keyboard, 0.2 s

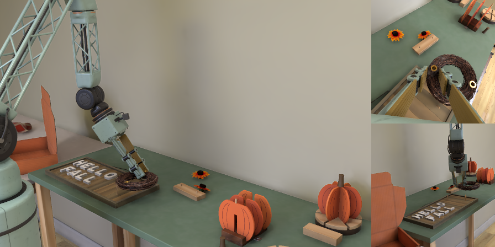R -194 650 1596, 53 83 -16, -22 -5 -97, 36. Camera 760, -1 28 96, 100 3 0

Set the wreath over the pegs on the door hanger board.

> a39 f1 w41 i1 q8 x3
